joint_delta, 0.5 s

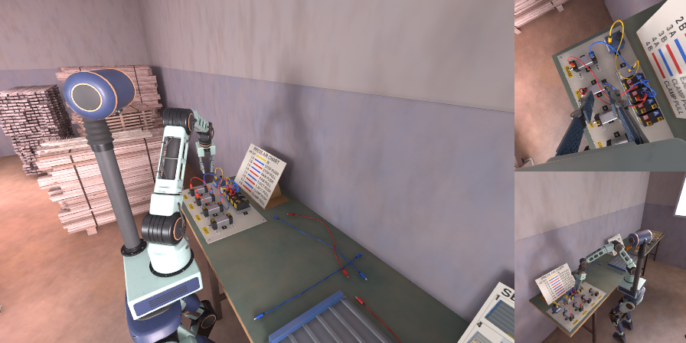R joints -49 30 9 85 4 48 -27, 354 533 239, 6 32 -94, 99 -16 1, 32. Torso joints 368. Base. Camera -15 -695 818, 45 78 -43, 86 -50 -2

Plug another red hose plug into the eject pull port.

R575498475498464619425501 B500500500
